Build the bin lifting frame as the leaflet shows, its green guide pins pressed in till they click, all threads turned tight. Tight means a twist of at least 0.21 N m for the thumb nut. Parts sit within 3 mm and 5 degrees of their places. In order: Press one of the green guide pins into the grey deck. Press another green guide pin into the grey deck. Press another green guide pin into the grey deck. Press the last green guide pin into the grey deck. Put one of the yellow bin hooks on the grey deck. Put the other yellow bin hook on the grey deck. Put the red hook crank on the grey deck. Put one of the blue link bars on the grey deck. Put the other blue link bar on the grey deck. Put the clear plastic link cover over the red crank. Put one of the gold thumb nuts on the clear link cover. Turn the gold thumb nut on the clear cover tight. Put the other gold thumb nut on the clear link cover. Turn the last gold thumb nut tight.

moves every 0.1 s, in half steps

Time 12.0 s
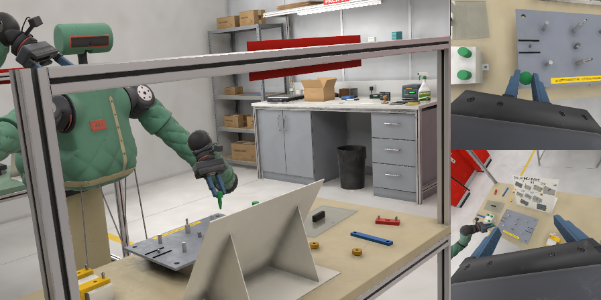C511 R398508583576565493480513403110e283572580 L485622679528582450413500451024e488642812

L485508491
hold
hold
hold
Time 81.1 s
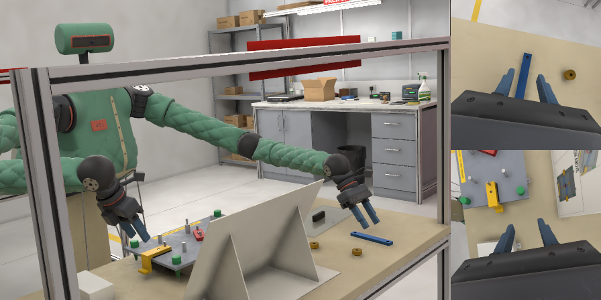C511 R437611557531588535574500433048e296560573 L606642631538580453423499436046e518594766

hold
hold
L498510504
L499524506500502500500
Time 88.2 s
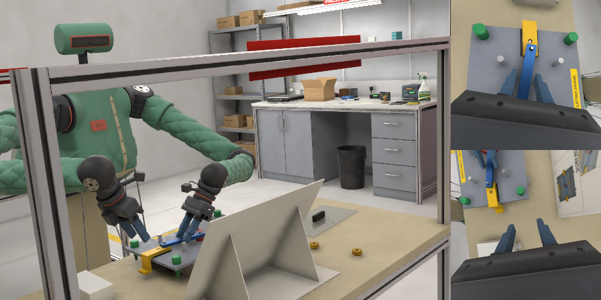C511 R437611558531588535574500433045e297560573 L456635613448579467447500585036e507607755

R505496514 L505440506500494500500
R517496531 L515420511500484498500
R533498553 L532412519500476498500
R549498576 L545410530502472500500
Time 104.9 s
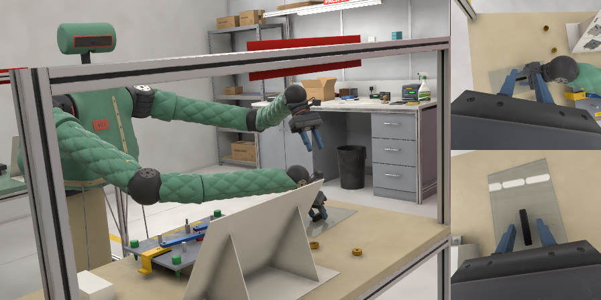C511 R574650687539580545575500434044e428594632 L574588686524584451410500457036e526576830

R498496500500500500460
R498496500500500500460
R496496500500500500460
hold
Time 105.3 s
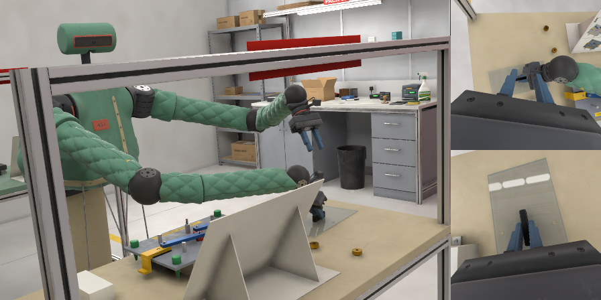C511 R574650687539580545575500434014e429594632 L574589686524584451410500457036e526576830

R496494498
R496484498
R498466500
R489442495
R473420486
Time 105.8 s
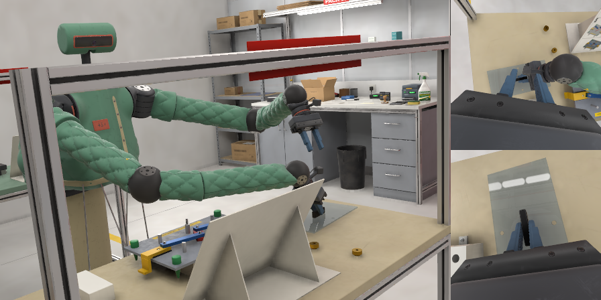C511 R574647687539580545575500434014e428591630 L574589686523584451410500457036e526576830

R453414474502502498500
R437420466
R422436457500502500500
R413446452
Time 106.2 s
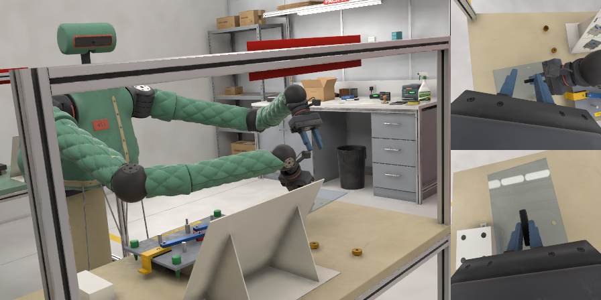C511 R564630682541580545574499433014e418586614 L573588686524584451410500457036e526576830

R409456450
R407464452502502502500
R405470449
R405474447500502500500
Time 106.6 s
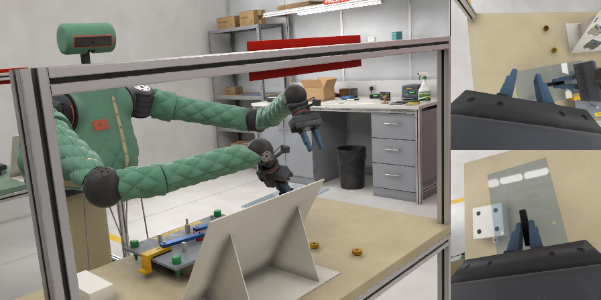C511 R542622670541580544573500432014e401584599 L574588686523584451410500457036e526576830

R403478447
R403482447
R403486449500502502500
R401488447
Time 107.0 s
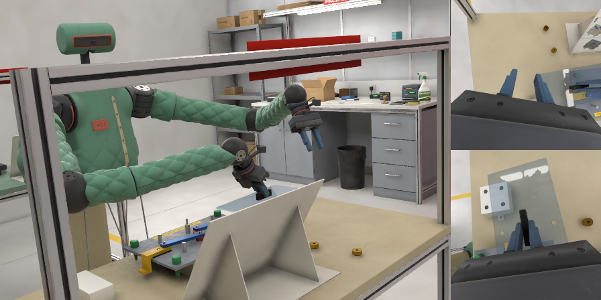C511 R522618659542580543572500431014e382583587 L573588686524584451410500457036e526576830

R401490447500502500500
R403490447
R402494445502502500500
R402496445
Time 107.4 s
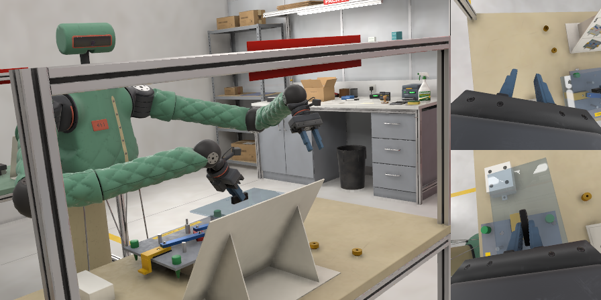C511 R504617649542580542571499430014e360582579 L573588686523584451410500457036e526576830

R401500447500502500500e405490477
R401502447e402486479
R407504450500502500500e408490486
R413506452e413490490
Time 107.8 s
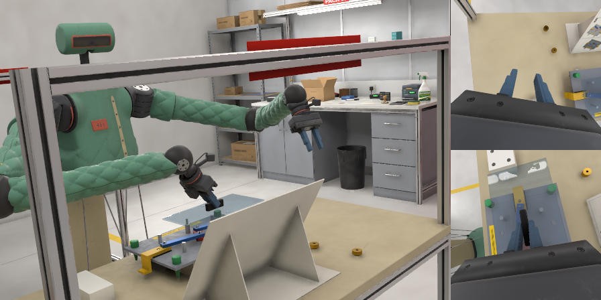C511 R481618637543580542570499429014e337579574 L573588686524584451410500457036e526576830

R430506460
R449506475500502502500
R473502486
R487498495500500500500
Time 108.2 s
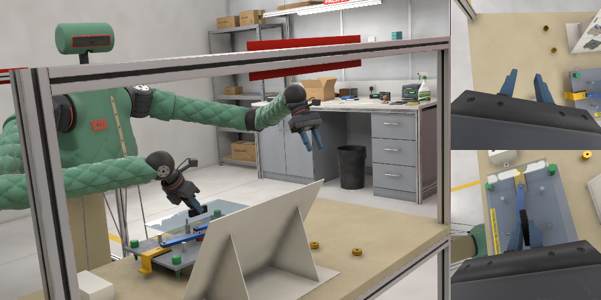C511 R470619630543580541569500428014e324577573 L573588685524584451410500457036e526576830

hold
hold
R498496502
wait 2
R498498502
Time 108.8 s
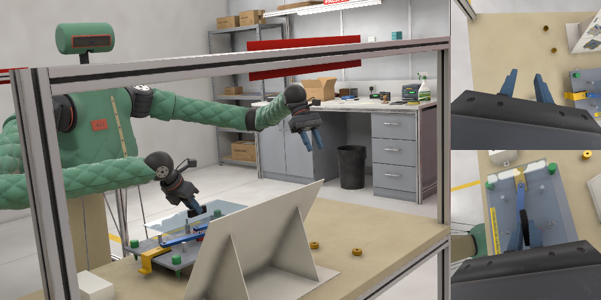C511 R470619630543580541569500428014e324577573 L573588685524584451410500457036e526576830

hold
R498498502
hold
R498496502
R498498502
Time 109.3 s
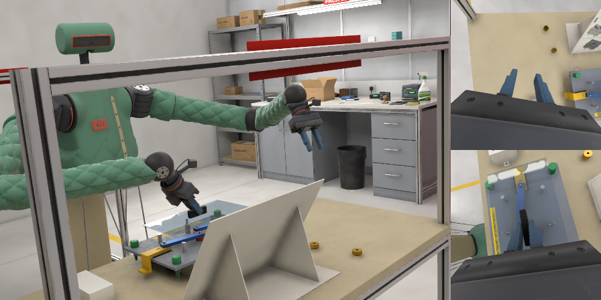C511 R470620630543580541569500428014e324577573 L573588685524584451410500457036e526576830

R498508500
R498518500
R498522500
R500518502
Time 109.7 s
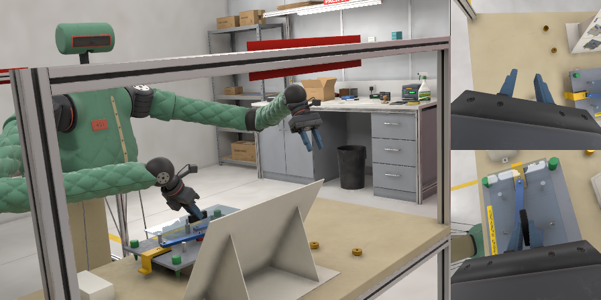C511 R470624630543580541569500428014e324579574 L573588685524584451410500457036e526576830

R500516502
R498514502
R496514500
R498512500
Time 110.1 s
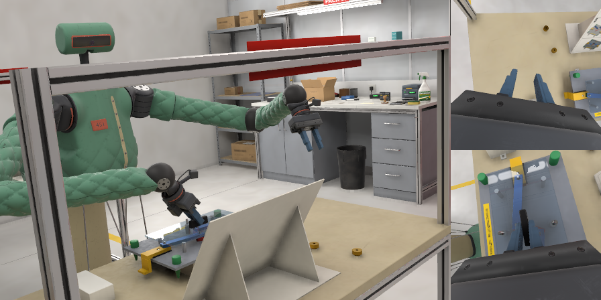C511 R470628630543580541569500428014e324580574 L573588685524584451410500457036e526576830

hold
R498500502500500500500
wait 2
R498502500500500500534
hold
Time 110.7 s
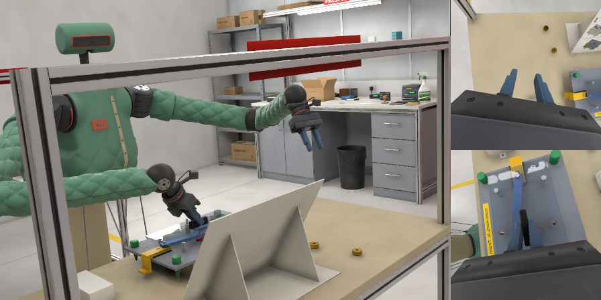C511 R470629630543580541569500428014e324581574 L573588685524584451410500457036e526576830

hold
hold
hold
hold
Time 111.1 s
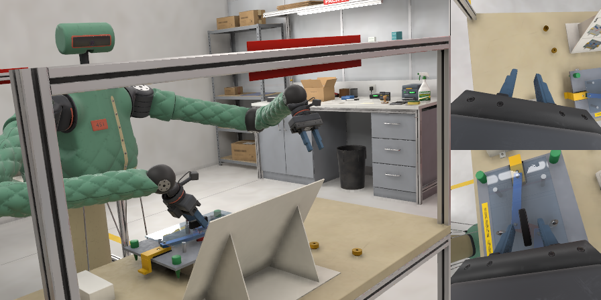C511 R470629630543580541569500428048e324581574 L573589685524584451410500457036e526576830

R498492502
R498474502
R502454502498498502500
R516436501494492505500
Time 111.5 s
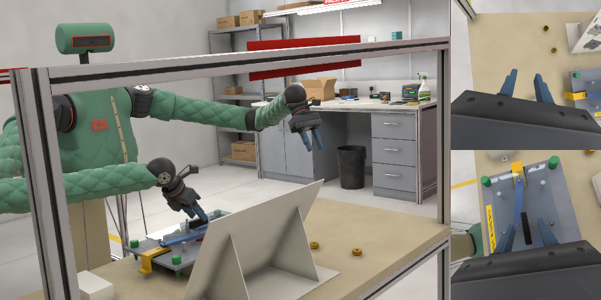C511 R471623630542581541570500429048e325579574 L573588685524584451410500457036e526576830

R534428501491484509500
R562440498487480511500e612474500
R584460500485478511500
R596482499485476511500
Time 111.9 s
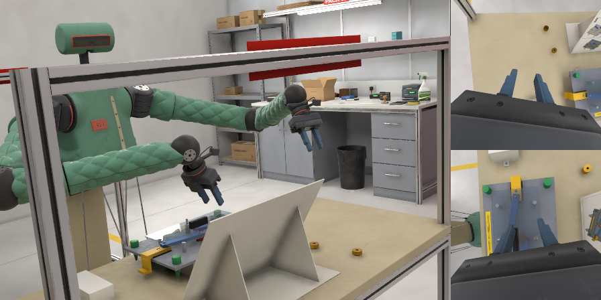C511 R486612630529588538580500441048e345573573 L574589685524584451410500457036e526576830

R598498497485476511500
R598510495483478510500
R596518495483478508500
R598524495483478508500
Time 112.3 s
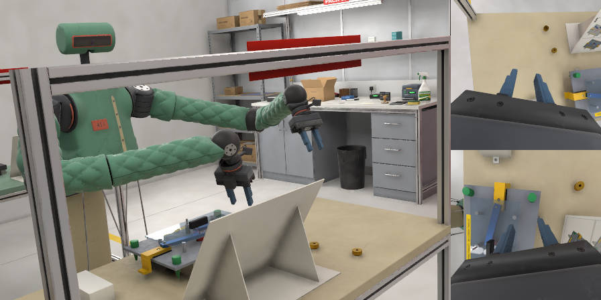C511 R507616628515593532590501456048e372571580 L574588686524584451410500457036e526576830

R596530493481478508500
R594534491480476506500
R592538492480476504500
R592542492480478504500
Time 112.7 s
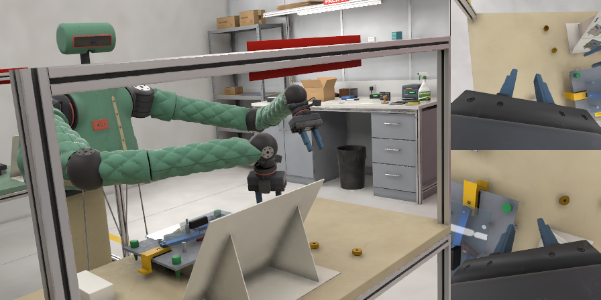C511 R526622627506597523595501470048e397569591 L574589686523584451410500457036e526576830

R590546492480478504500
R590550492480478502500
R586554492480478500500
R578556493482478500500
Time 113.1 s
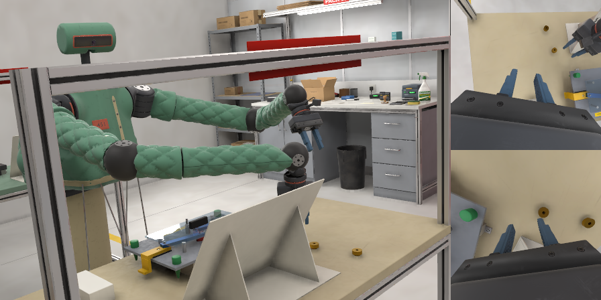C511 R548635625500600508599501489048e419567608 L574589686524584451410500457036e526576830

R566552492482482500500
R544540494486486499500
R524526494492492497500
R507514493496496496500
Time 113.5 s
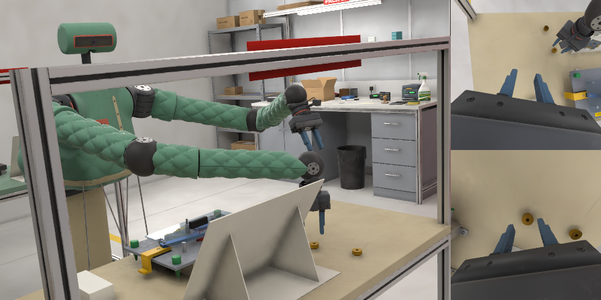C511 R557643624499600501600501497048e430568620 L574589686523584451410500457036e526575830

hold
hold
hold
R500510500
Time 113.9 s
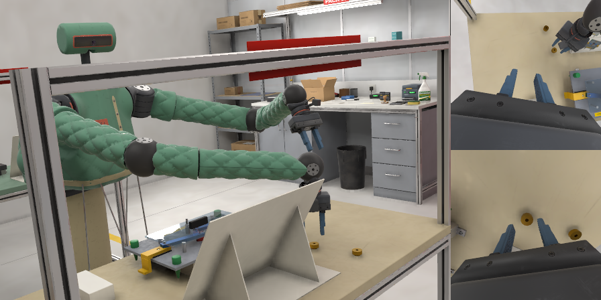C511 R558643624500600500600500498048e431569621 L573588686524584451410500457036e526576830

R502524498
R500534498
R498536498500500500500
R496530500
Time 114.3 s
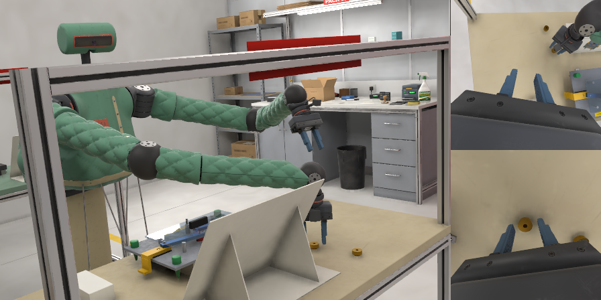C511 R559652624500600500600500498048e432572624 L574589686523584451410500457036e526576830

R496518500
hold
R496500500
hold
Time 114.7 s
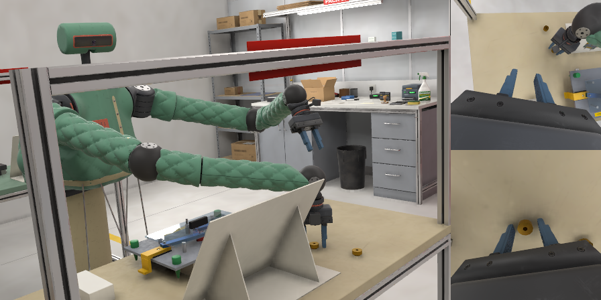C511 R558654624500600500600500498048e432573625 L574588686524584451410500457036e526576830

hold
R496496500500500500460
R496494500500500500460
R496494500500500500460
R496496500500500500460
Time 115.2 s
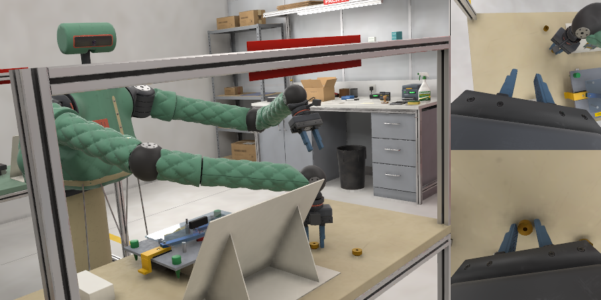C511 R559654624500600500600500498029e432573625 L574589686524584451410500457036e526576830

R494496501500500500471
hold
R496494500
R498478500
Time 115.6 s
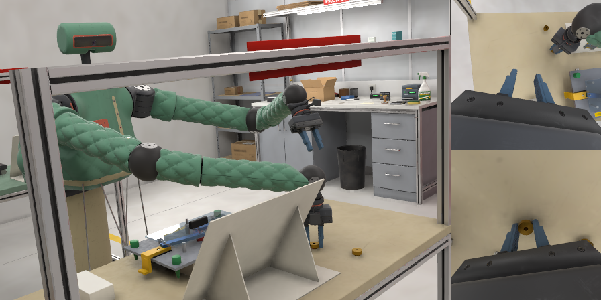C511 R558654624499600500600501498029e432573625 L574588686524584451410500457036e526576830

R494456501500498498500
R478430502500486498500
R458412506500472500500
R436412508500466500500
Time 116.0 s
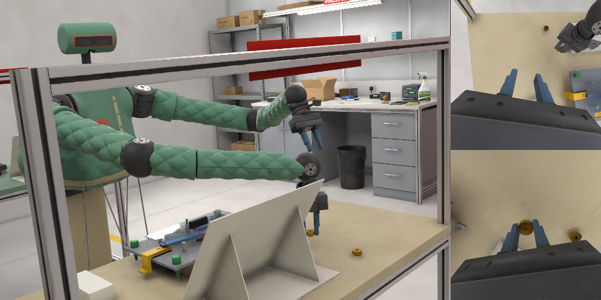C511 R554641624500600499600500508029e427567616 L574589686523584451410500457036e526575830

R417422512502464502500
R403434515502462502500
R395446518502460502500
R391456518502460502500
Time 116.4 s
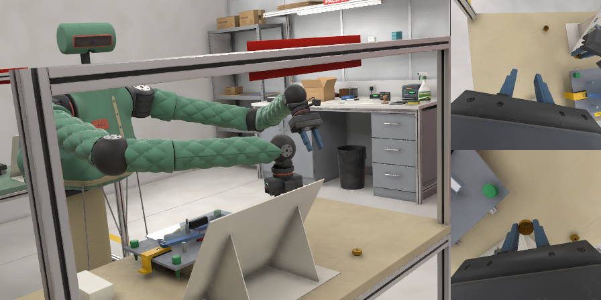C511 R538628627501600499595500532029e410561599 L573588686524584451410500457036e526576830

R389462518500462502500
R387470518500462502500
R385476519502462502500
R385480517502462502500
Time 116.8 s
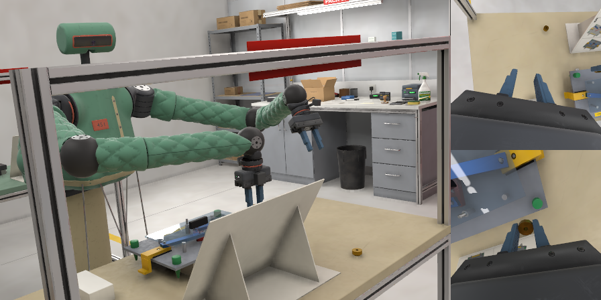C511 R515621631501600499582500558029e392558586 L574588686523584451410500457036e526576830

R385484517500462502500
R381490519500460502500
R383494519502460502500
R381498519502460502500
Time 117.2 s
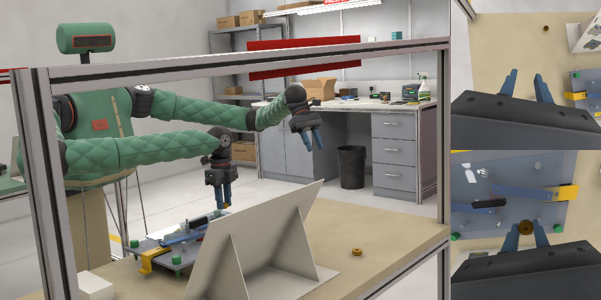C511 R487619635501600500559500581029e374557578 L574588686523584451410500457036e526576830

R385502519500462502500
R389510516500464502500
R399516515500468502500
R427516511500476502500
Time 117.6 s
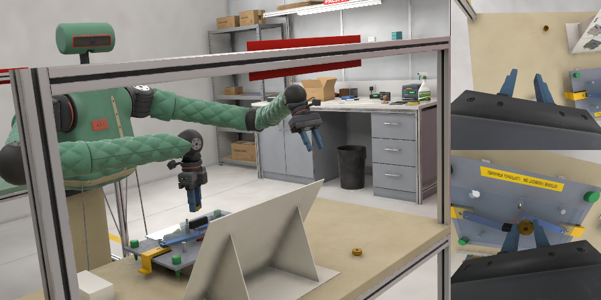C511 R465621639500600500536500593029e357557573 L573588686524584451410500457036e526576830

R452512506500484500500e473504494
R476506504500490500500e490500497
hold
hold
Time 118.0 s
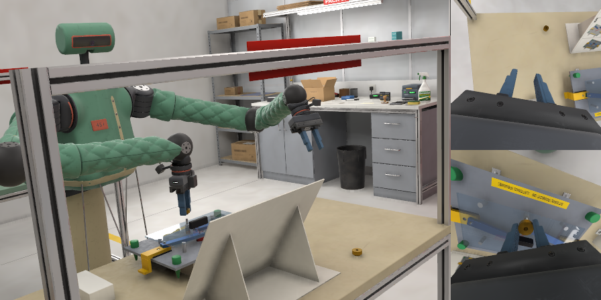C511 R459623640500600500529500596029e353557572 L574589686523584451410500457036e526576830

hold
R498508500
R500518500
R500522500
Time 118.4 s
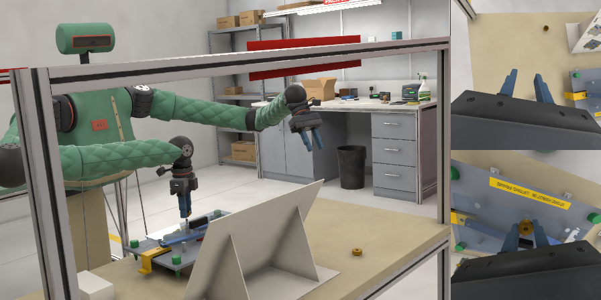C511 R459625640500600500529500596029e353558572 L573588686524584451410500457036e526576830

R498518500
R498516500
R498512500500508500500
R498506500500546500500
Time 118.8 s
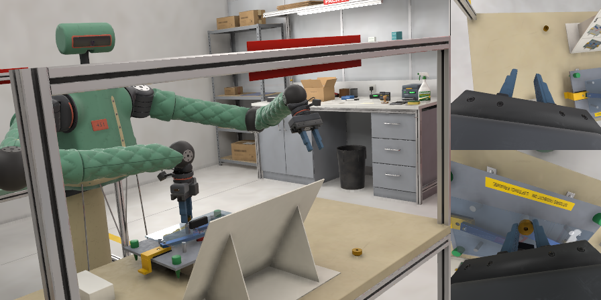C511 R459629640500600500534501594029e353560572 L573588686524584451410500457036e526576830

R498500500500586498500
R498500500500608498500
R498500500500610500500e504518504
R498498500500610500500
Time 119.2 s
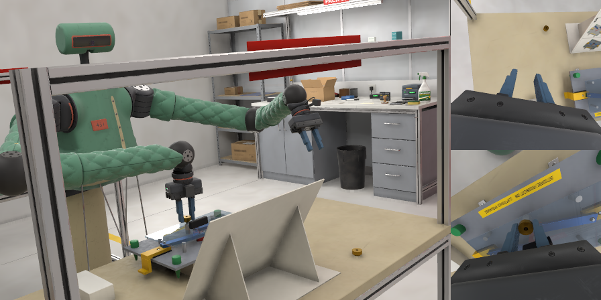C511 R459629640499600500590501543029e353564573 L573588686524584451410500457036e526576830

R498498500500610498500
R498498500500612498500
R498498500500610500500
R498498500500610500500e507520505
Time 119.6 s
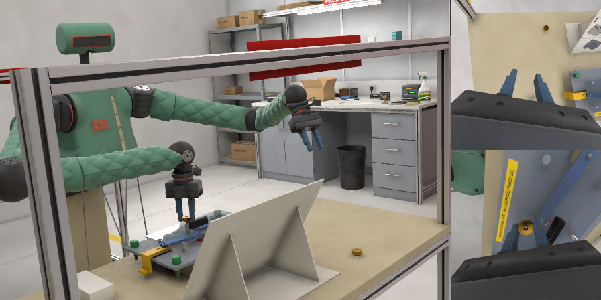C511 R459629640500600500593500464028e352568573 L574588686524584451410500457036e526576830

R498498502500610498500
R498498500500610498500
R498498500500610500500
R500498500500612500500
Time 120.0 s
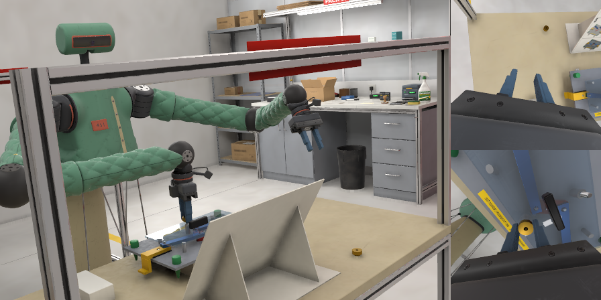C511 R459629640500600500536500407028e351573574 L574588686524584451410500457036e526576830

R500498500500608500500e507522507
R498498500500610498500
R498498500500610500500
R498498500500610500500
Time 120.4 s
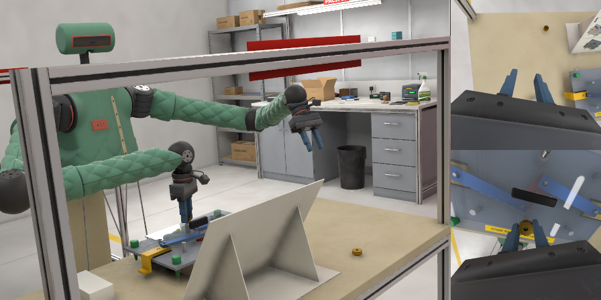C511 R459629640500600500458500409027e350577575 L574589686524584451410500457036e526576830

R498498500500610500500e507522507
R498498500500610500500
R498498500500610500500
R498498502500608500500
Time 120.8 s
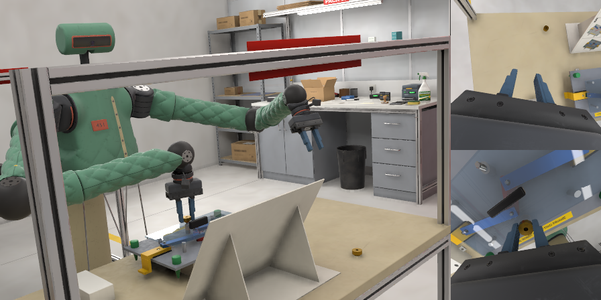C511 R459629640500600500408500460027e350582577 L574588686524584451410500457036e526576830

R498498502500608500500
R498498502500612500500e507526511
R498498502500604500500
R500498502500564500500
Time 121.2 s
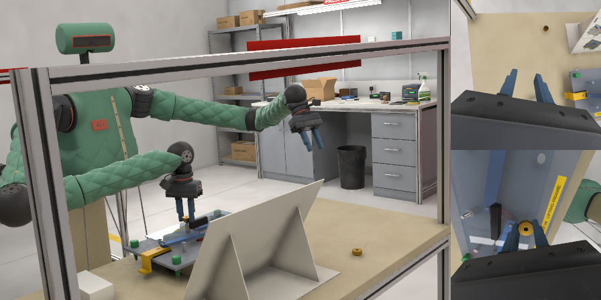C511 R459629640500600500410500543027e349587578 L573588685524584451410500457036e526576830

R500498502500522500500
hold
hold
R500498500500500500513
hold
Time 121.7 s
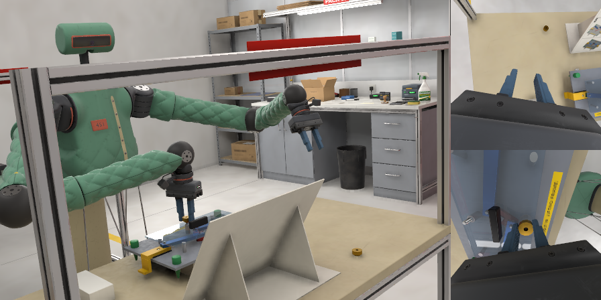C511 R459629640500600500412500547027e349588579 L573588685524584451410500457036e526576830

hold
hold
R498498502500492500500
R496498502500452500500
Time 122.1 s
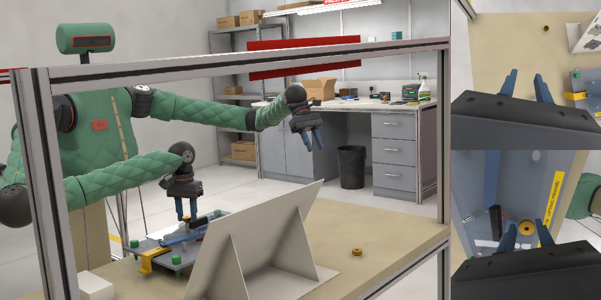C511 R460630640500600500409500541040e350588579 L574589686523584451410500457036e526576830

R496496500500410500500
R496496498500394498500
R496498500500390498500e505474491
R498498500500388500500
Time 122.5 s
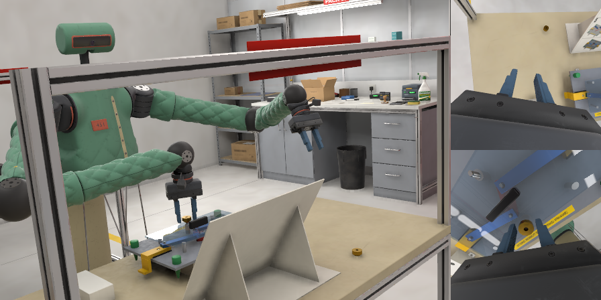C511 R459630640500600500407500463040e350583577 L573588686524584451410500457036e526576830

R498496500500390500500
R498496500500390500500
R498498500500388500500
R498498500500388500500e512476495
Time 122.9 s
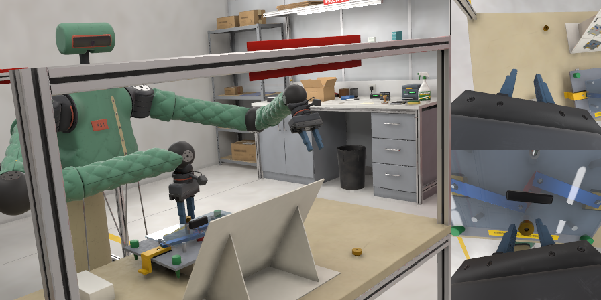C511 R459630640500600500464500407040e351578576 L574588686524584451410500457036e526576830

R496498500500386500500
R496496500500388500500
R498496500502390500500
R498496500502386500500
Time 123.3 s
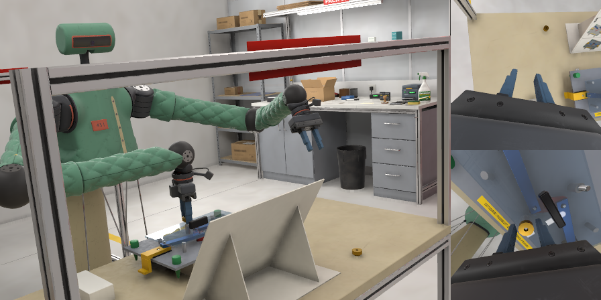C511 R459629640500600500545500411040e351573574 L574588686524584451410500457036e526576830

R498498500500386500500e510480497
R496498500500390500500
R496496500500390500500
R496498500500390500500
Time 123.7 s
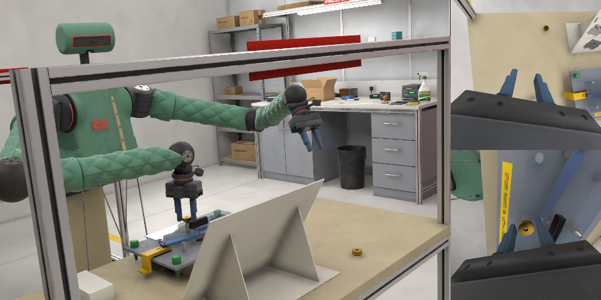C511 R459630640500600500593500463040e352568573 L574589686524584451410500457036e526576830

R498496500500386500500
R498498500500390500500e514478499
R498498500500390500500
R498496498500388500500
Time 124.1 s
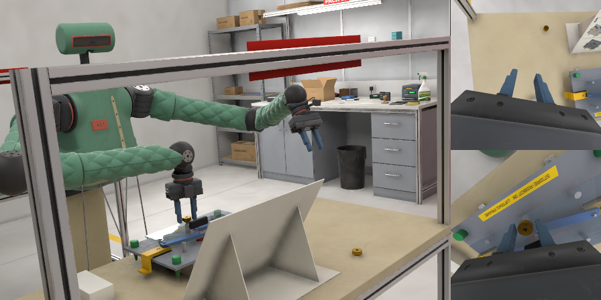C511 R459630640500600500589500545040e353564573 L574588686524584451410500457036e526576830

R498496500502390500500
R498496500500388500500
R496498500500390500500
R498498500500388500500
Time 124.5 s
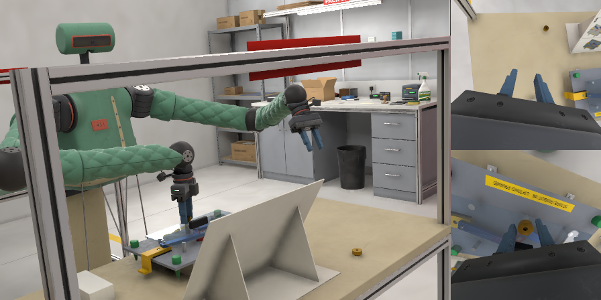C511 R459629640500600500517500599040e353561572 L574588686524584451410500457036e526576830

R498498500500394500500e514484501
R498498500500434500500
R498496500500476500500
hold
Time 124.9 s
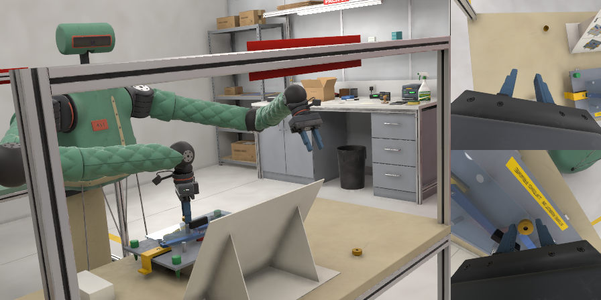C511 R459629640500600500477500597040e354558572 L574588686524584451410500457036e526576830

R496498500500500500500
hold
R498498500500500500460
hold
hold
